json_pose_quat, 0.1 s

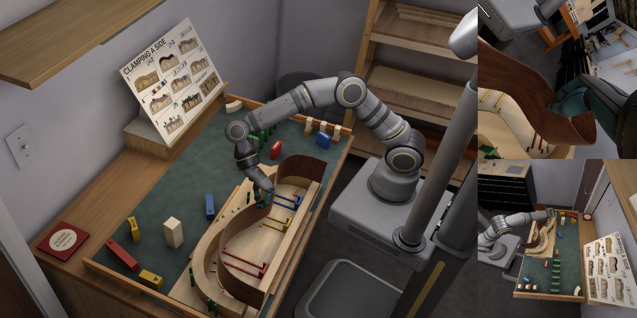R 314 357 173, -4 22 -97, -99 11 6, 0, tips 14 34 104, 17 44 105, 2 42 103. Base. Camera -114 1021 1105, 43 -57 -69, -79 -61 1
{"arm": {"position": [0.314, 0.357, 0.173], "rotation": [0.062, -0.662, 0.741, 0.097], "gripper": 0.000, "thumb": [0.014, 0.034, 0.104], "index": [0.017, 0.044, 0.105], "middle": [0.002, 0.042, 0.103]}, "base": [0.000, 0.000, 0.000]}

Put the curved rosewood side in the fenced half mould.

{"arm": {"position": [0.338, 0.361, 0.173], "rotation": [0.063, -0.660, 0.742, 0.097], "thumb": [0.008, 0.051, 0.096], "index": [0.017, 0.033, 0.100], "middle": [0.005, 0.031, 0.096]}}
